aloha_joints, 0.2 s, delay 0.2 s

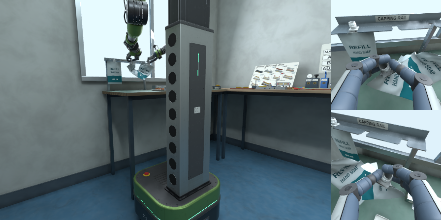R joints 8 -16 110 63 -74 22, 517 -131 1083, 86 28 -43, 38 -91 15, 5, tips 0 -13 145, 12 1 142, -12 15 146. L joints -20 -21 109 56 -34 38, 504 46 1076, 92 -11 -37, -15 -98 -9, 4, tips 0 13 145, 12 0 142, -12 -15 146. Torso joints 836. Base. Camera -779 665 864, 79 -59 -15, -60 -80 -1
[-0.346, -0.365, 1.901, 0.979, -0.592, 0.664, 0.03, 0.000, 0.013, 0.145, 0.012, 0.000, 0.142, -0.012, -0.015, 0.146, 0.138, -0.286, 1.915, 1.094, -1.293, 0.382, 0.04, 0.000, -0.013, 0.145, 0.012, 0.001, 0.142, -0.012, 0.015, 0.146, 0.836, 0.000, 0.000, 0.000]

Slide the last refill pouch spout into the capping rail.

[-0.434, -0.246, 1.872, 0.660, -0.654, 0.749, 0.00, 0.000, 0.004, 0.141, 0.012, 0.000, 0.141, -0.012, 0.004, 0.139, 0.116, -0.209, 1.934, 0.938, -1.363, 0.363, 0.00, 0.000, -0.003, 0.141, 0.012, 0.001, 0.142, -0.012, -0.005, 0.138, 0.836, 0.000, 0.000, 0.000]
